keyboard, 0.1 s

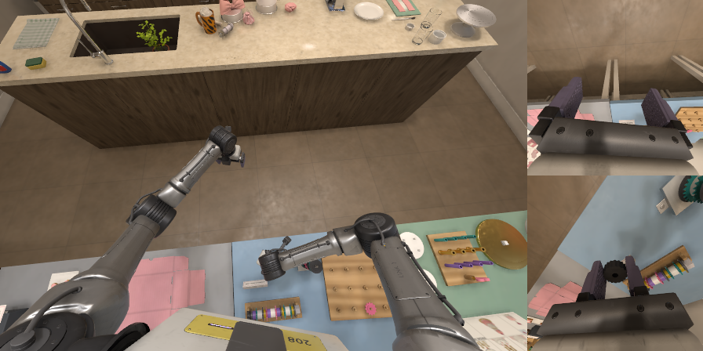R 26 834 -54, -1 100 1, 88 1 -47, 33. L -142 729 353, 0 100 0, 99 0 -15, 94. Base. Camera 1002, 0 93 36, 100 0 0

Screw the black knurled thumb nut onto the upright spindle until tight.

R> d13 r18 s1 q11 x3
